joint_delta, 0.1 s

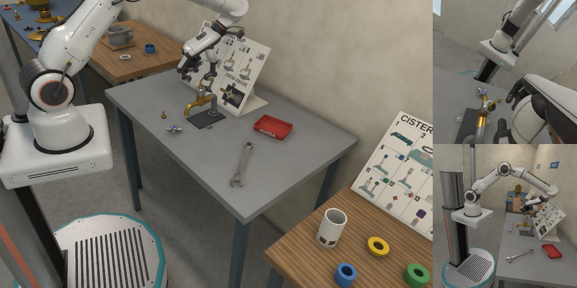R joints -19 42 72 -35 130 152, 541 187 1002, -4 -2 -100, -100 2 4, 27, tips 23 33 155, 23 101 156, 9 62 105, -14 57 94, -30 55 85. Torso joints 561. Base. Camera 223 -875 1570, 28 73 -62, 94 -33 4

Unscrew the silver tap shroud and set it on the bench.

R520504518548452540500t499500500i500500500m500500500r500500500l500500499 B500500500
